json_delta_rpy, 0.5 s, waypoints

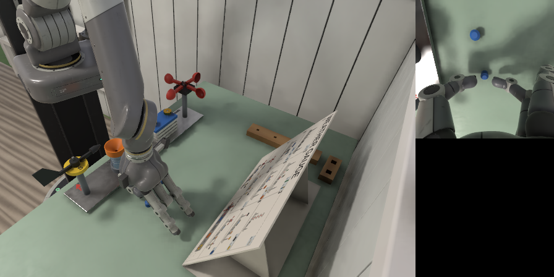R 516 26 24, 0 0 -100, 95 32 0, 28, tips 0 -27 157, 30 117 164, 0 25 160, -30 118 163. Base. Camera 954 -140 665, -57 47 -68, 61 79 4

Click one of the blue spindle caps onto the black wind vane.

{"arm": {"position": {"x": -0.1, "y": 0.6, "z": -18.8}, "rotation": {"roll": 0.0, "pitch": -0.1, "yaw": 0.0}, "grip": 0.12, "thumb": {"thumb_x": 0.0, "thumb_y": 5.7, "thumb_z": 0.0}, "index": {"index_x": 0.0, "index_y": 8.1, "index_z": -6.9}, "middle": {"middle_x": 0.0, "middle_y": -5.6, "middle_z": 0.0}, "ring": {"ring_x": 0.0, "ring_y": 6.1, "ring_z": -6.1}}, "base": {"forward": -0.1, "left": 0.0, "turn_left": 0.0}}
